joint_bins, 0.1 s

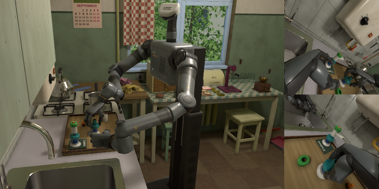R joints 50 28 -73 97 17 -69 72, 564 61 78, 4 0 -100, 97 25 4, 40, tips 20 18 124, 26 75 125, 6 74 124, -14 43 56. L joints 26 50 -17 62 130 -70 -1, 596 282 138, -24 -95 -20, -96 22 15, 35, tips 17 -11 124, 27 -81 125, 6 -44 75, -13 -40 67. Torso joints 808. Camera 865 1373 726, -39 -86 -33, -91 41 2

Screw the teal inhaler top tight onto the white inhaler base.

136 138 124 130 153 153 95 67 127 128 128 128 128 128 128 128 128 128 128 128 128 128 128 128 128 128 128 92 128 128 128 128 128 128 128 128 128 128 128 128 128
